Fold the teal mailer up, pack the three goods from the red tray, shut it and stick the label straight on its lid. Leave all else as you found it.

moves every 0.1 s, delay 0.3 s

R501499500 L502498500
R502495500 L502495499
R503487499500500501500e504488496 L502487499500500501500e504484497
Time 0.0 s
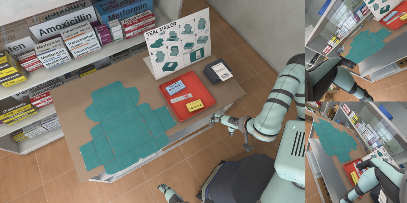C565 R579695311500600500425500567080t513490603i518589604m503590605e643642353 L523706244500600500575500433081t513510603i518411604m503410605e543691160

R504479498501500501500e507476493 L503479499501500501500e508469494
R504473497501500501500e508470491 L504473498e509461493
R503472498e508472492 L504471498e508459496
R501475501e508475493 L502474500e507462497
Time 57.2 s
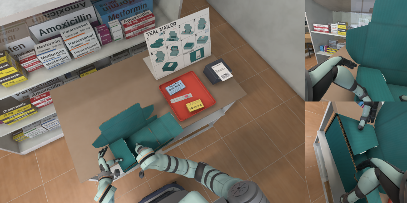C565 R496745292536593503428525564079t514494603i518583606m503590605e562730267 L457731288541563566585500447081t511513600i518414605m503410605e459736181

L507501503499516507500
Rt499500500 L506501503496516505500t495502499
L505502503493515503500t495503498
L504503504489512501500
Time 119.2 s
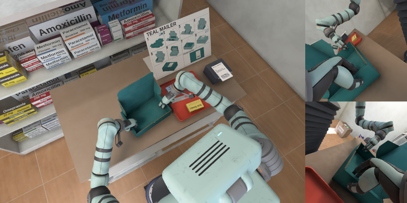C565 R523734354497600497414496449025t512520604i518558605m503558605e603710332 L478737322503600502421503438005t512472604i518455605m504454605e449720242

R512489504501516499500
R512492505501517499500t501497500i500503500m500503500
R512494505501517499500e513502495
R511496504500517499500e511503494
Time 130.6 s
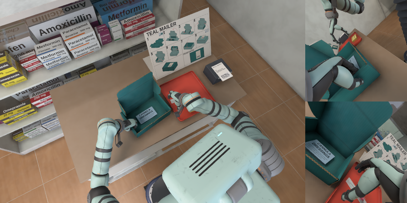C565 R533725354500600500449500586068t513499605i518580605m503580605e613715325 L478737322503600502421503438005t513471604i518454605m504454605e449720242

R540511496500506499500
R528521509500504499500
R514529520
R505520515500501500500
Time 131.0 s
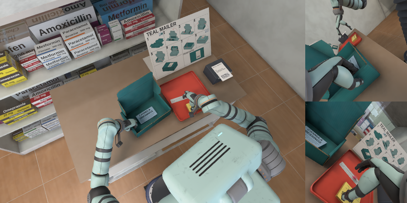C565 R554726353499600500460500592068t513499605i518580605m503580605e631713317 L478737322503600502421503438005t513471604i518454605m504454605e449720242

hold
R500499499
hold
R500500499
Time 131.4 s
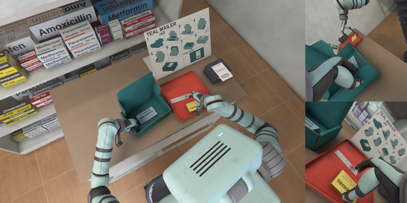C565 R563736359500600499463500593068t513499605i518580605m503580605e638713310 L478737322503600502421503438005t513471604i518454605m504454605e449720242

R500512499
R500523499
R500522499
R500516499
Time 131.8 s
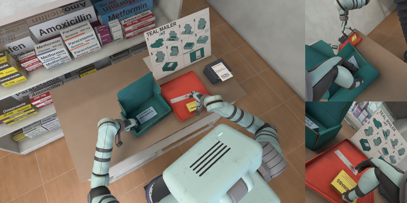C565 R563737359500600500464500593068t513499605i518580605m503580605e638714310 L478737322503600502421503438005t513471604i518454605m504453605e449720242

R500508499
hold
hold
Rt500502500i500497500m500497500
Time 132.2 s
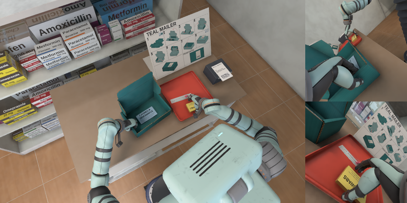C565 R563746359500600500464500593068t513499605i518580605m503580605e638716306 L478737322503600502421503438005t513471604i518454605m504453605e449720242

Rt500505500i500495500m500495500
Ri500495500m500495500
Rt500504500i500495500m500495500
Rt500504500i500495500m500495500
Rt500504500i500495500m500495500
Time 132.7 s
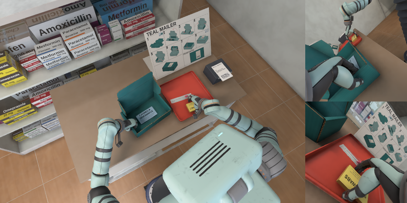C565 R563747359500600500464500593062t513502605i518576605m503577605e638716306 L478737322503600502421503438005t513471604i518454605m504453605e449720242

Rt500504500i500495500m500495500
Rt500504500i500495500m500495500
Rt500499500i500495500m500495500
Rt500502500i500499500m500500501 Lt502483493i499509496
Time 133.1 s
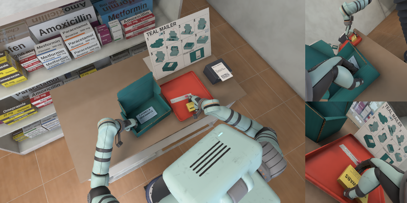C565 R563747359500600500464500593052t513506605i518571605m503571605e638716306 L478737322503600502421503438005t513471604i518454605m504453605e449720242

Rt500507500i500497500m501500500
Rt500511500
Ri500496500m500499500
Ri499494499m500496499
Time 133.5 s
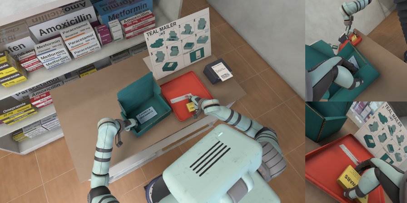C565 R563747359500600500464500593050t513506605i518568605m503568606e638716306 L478737322503600502421503438005t513471604i518454605m504453605e449720242

hold
Rt501508499
hold
R500496499
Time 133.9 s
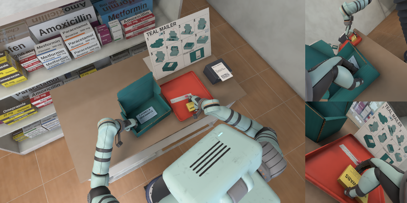C565 R563747359500600500464500593048t513509605i518569605m504569605e638716306 L478737322503600502421503438005t513471604i518454605m504453605e449720242

R499479498
R497462494
R489461480500497500500
R479467471500494499500
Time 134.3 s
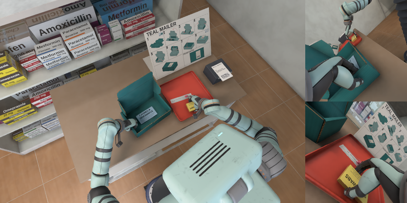C565 R563747359500600500464500593047t513508604i517568605m504568605e638716306 L478737322503600502421503438005t513471604i518454605m504453605e449720242

R470473483500492499500
R463478502500490500500
R459484516500490500500
R458489519500490500500
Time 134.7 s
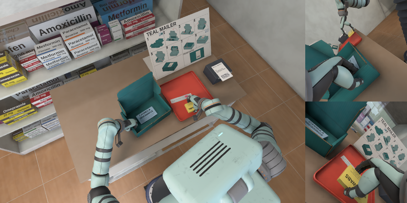C565 R556730351500600500458500591047t513508604i517568605m504568605e634715312 L478737322503600502421503438005t513471604i518454605m504453605e449720242

R458493500500492501500
R457496477500494501500
R457498467500496501500
R457498467500497500500
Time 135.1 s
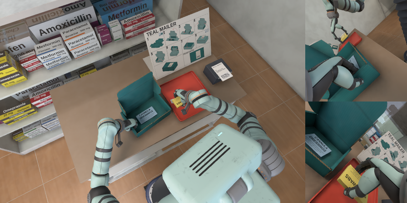C565 R540725357501600500447500585047t513508604i517568605m504568605e618713324 L478737322503600502421503438005t513471604i518454605m504453605e449720242

R456499468
R455500473500499501500
R453505486
R454512500
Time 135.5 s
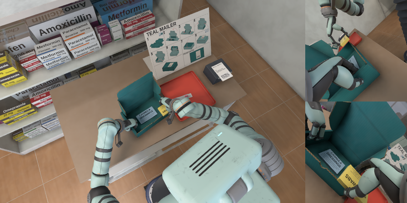C565 R519724344501600500441500580047t513508604i517568605m504568605e600716326 L478737322503600502421503438005t513471604i518454605m504453605e449720242

R463526510t500509500i501495500m499497500
R475537514
R489534509
R499525503t500506500i500496500m500498500
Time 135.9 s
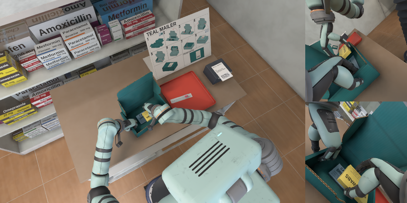C565 R498729339501600500440501580047t513508604i517568605m504568605e581715324 L478737322503600502421503438005t513471604i518454605m504453605e449720242

R502513501t500502500i500499500m500499500
Rt500499500i499500500m500501500
R501500500t500499500i500501500
R501499500t500498500i500502500m500502500
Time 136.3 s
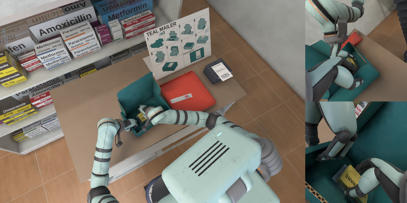C565 R493743343500600500440500580048t513508605i518568605m503569605e580716324 L478737322503600502421503438005t513471604i518454605m504453605e449720242

Rt500498500i500503500m500503500
Rt500494500i500507500m500506500
Ri500507500m500507500
Rt500496500
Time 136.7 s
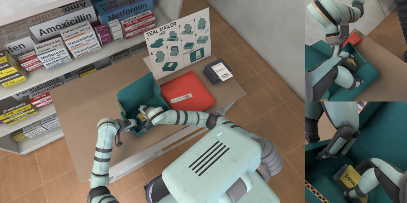C565 R493743343500600500440500580052t513506605i518570605m503570605e581716324 L478737322503600502421503438005t513471604i518454605m504453605e449720242

Rt500499500
hold
hold
R506478497e500496505
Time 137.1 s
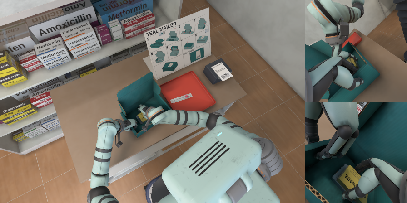C565 R493743343500600500440500580064t513501605i518577605m503577605e581716324 L478737322503600502421503438005t513471604i518454605m504453605e449720242

R514459495e502495506
R525460495e509499504
R535468495e518502502
R543479497500502499500
R547488502500504499500t500502500i500498500m501498500
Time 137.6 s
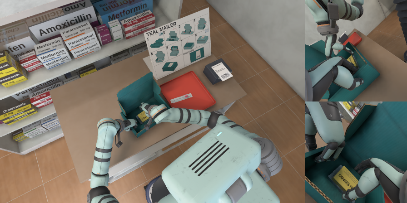C565 R496735342500600500440500580064t513501605i518577605m503578605e581715325 L478737322503600502421504438005t513471604i518454605m504453605e449720242

R543494511500504499500m501499500
R535497519500504499500t500506500i500496500m500498499
R527498519t500503500m500496500
R521498515500502500500m500499500
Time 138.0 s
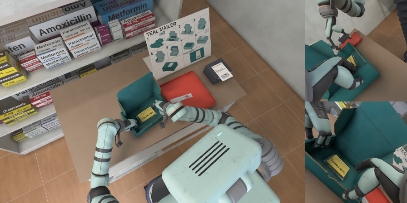C565 R516725342500600500443499582062t513502605i518577605m503577605e593717325 L478737322503600502421504438005t513471604i518454605m504453605e449720242

R518499512500502500500t500506500i500495500m500497500
R516499511500502500500t500504500m500496500
R517499511500502500500i500495500m500495500
R517499512500503500500t500503500i500495500m500495500
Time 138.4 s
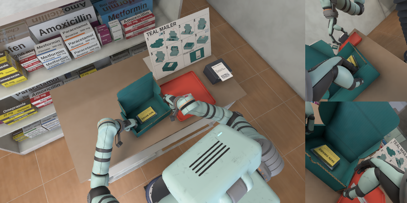C565 R527725350500600500446500584056t513505605i518573605m504574605e605716325 L478737322503600502421503438005t513471604i518454605m504453605e449720242

R519500514500507499500t500504500m500495500
R521504517500510499500t500500499i500499500m500499500
R519512519500511500500t500505500i500497500m500498500
R517519522501512500500t500501500i500499500
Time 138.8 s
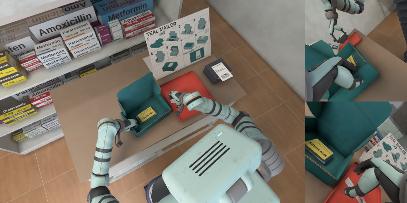C565 R535725356500600500450500587046t513510605i518567605m504569605e612715325 L478737322503600502421503438005t513471604i518454605m504453605e449720242

R519522528501508500500t500503500i500498500
R521520531t499500500i500501500
R514511520
Rt500499500
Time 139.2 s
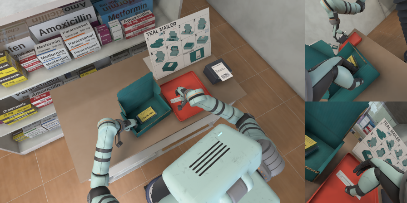C565 R543732365500600500465500594040t513513605i518565605m504567605e617715323 L478737322503600502421503438005t513471604i518454605m504453605e449720242

hold
hold
R500498499500501500500
hold
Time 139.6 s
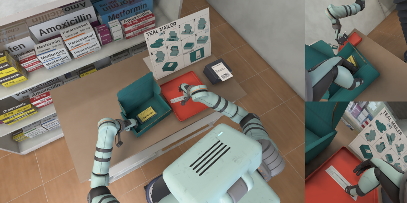C565 R548737372500600500466500594040t512513604i518566605m504566605e622714322 L478737322503600502421503438005t513471604i518454605m504453605e449720242

R500506499
R500519498
R500524498
R500519499
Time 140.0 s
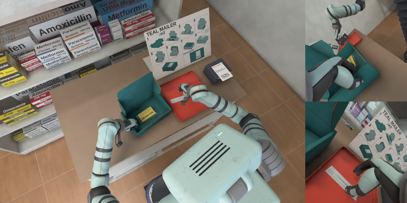C565 R548737372500600500467500594041t513512604i518566605m504566605e622714322 L478737322503600502421503438005t513471604i518454605m504453605e449720242

R500511499
R500504499
hold
hold
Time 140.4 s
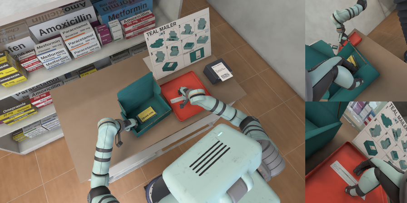C565 R548746372500600500467500594041t513512604i518566605m504566605e622716319 L478737322503600502421503438005t513471604i518454605m504453605e449720242

Rt500505500i500495500m500495500
hold
Rt500505500i500495500m500495500
Rt500504500i500495500m500495500
Rt500504500i500495500m500495500
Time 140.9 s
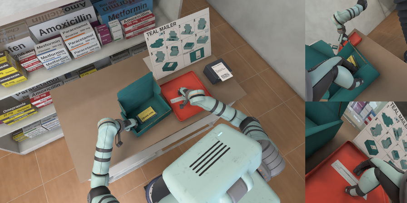C565 R548747372500600500467500594039t513513605i518565605m504566605e622716319 L478737322503600502421503438005t513471604i518454605m504453605e449720242

Rt500504500i500495500m500495500
Rt500504500i500495500m500495500
Rt500505500i500495500m500495500
Rt500505500i500495500m500495500
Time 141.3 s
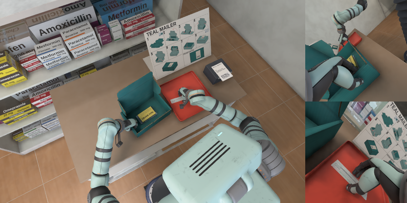C565 R548747372500600500467500594027t513519605i518558605m504559605e622716319 L478737322503600502421503438005t513471604i518454605m504453605e449720242

Rt500501500i500499500m500499500
Rt500505499i500497499m500499499
Rt500509497i499495498m500498498
hold
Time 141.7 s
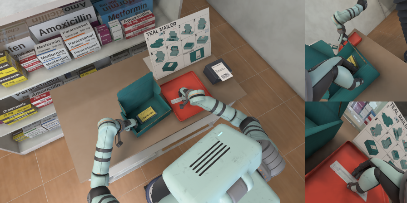C565 R548747372500600500467500594020t513522605i518554606m504554606e622716319 L478737322503600502421503438005t513471604i518454605m504453605e449720242

Rt501510498i499493498m500496499
Rt501509498
hold
hold
R499480498
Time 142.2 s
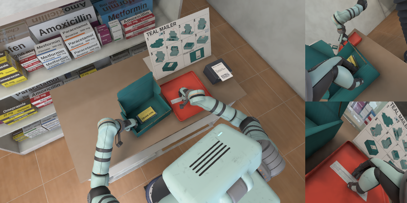C565 R548747372500600500467500594018t513523604i517553605m504554605e622716319 L478737322503600502421503438005t513471604i518454605m504453605e449720242

R498462496e497490513
R495456488500497500500
R492459478500493500500
R486468473500489500500
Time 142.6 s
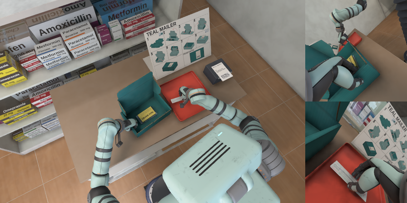C565 R547741372500600500467500594017t513523604i517553605m503553605e622716319 L478737322503600502421503438005t513471604i518454605m504453605e449720242

R479478471500486499500
R470488470500486499500
R464494469499489500500
R462497469499492500500
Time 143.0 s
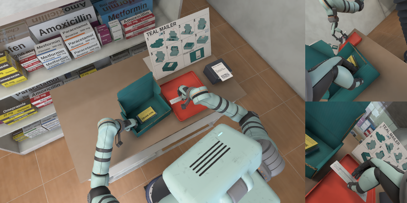C565 R544727364500600500458500591017t513523604i517553605m503553605e620712324 L478737322503600502421503438005t513471604i518454605m504453605e449720242

R461498469500494501500
R460498470
R459499473500498500500
R457504484
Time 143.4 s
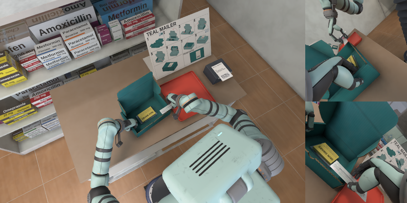C565 R527724349501600500442500581017t513523604i517553605m503553605e609713327 L478737322503600502421503438005t513471604i518454605m504453605e449720242

R456510496
R460518508
R469525514
R484527511
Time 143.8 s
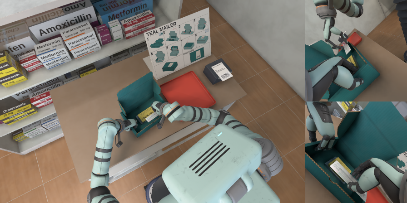C565 R508726341501600500440500580017t513523604i517553605m503553605e590715326 L478737322503600502421503438005t513471604i518454605m504453605e449720242

R496523504t500507499i500496499m500498500
R501513501t500502500i500499500m500499500
Rt500499500i500501500m500501500
Rt500499500i500501500
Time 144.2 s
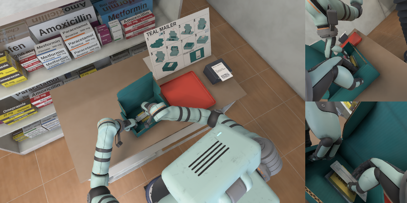C565 R496737345501600500440501580017t513523604i517553605m503553605e582714326 L478737322503600502421503438005t513471604i518454605m504453605e449720242

Rt500498500i500502500m500502500
Rt500498500i500503500m500503500
Rt500495500i500507500m500507500
Rt500494500i500509500m500508500
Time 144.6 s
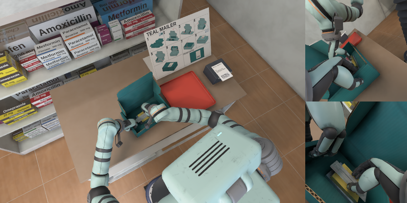C565 R496740345500600500440500580021t513521605i517554606m503554606e583715326 L478737322503600502421503438005t513471604i518454605m504453605e449720242

hold
hold
hold
hold
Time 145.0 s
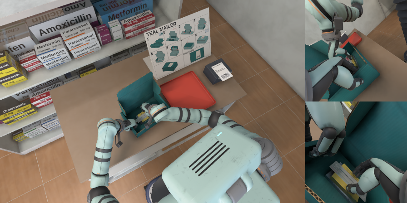C565 R496739345500600500440500580033t512516605i517562606m503562606e583715326 L478737322503600502421503438005t513471604i518454605m504453605e449720242

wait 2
R506477497
R510456495e497493507
R511449497501498501500
R511448501503497502500
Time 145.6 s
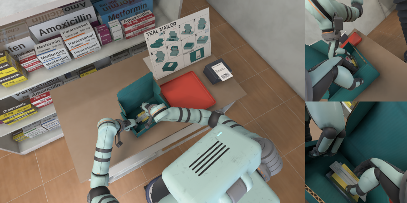C565 R496739345500600500440500580037t512515605i517564606m503563606e583715326 L478737322503600502421503438005t513471604i518454605m504453605e449720242

R511447502504496503500
R511448503504495503500
R510448505505495504500
R508449506505496504500t500502500i500498500m500499500
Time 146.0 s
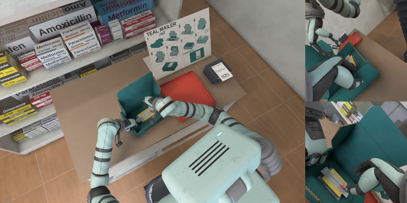C565 R501716345497600503437496578037t512514605i517564606m503563606e582711329 L478737322503600502421504438005t513471604i518454605m504453605e449720242

R504449509504497504500
R500451514504497504500t500504500i500496500m500497500
R496456520505498504500t500505499i500497499m500498499
R490463527505498505500t500502500i500498500m500498500
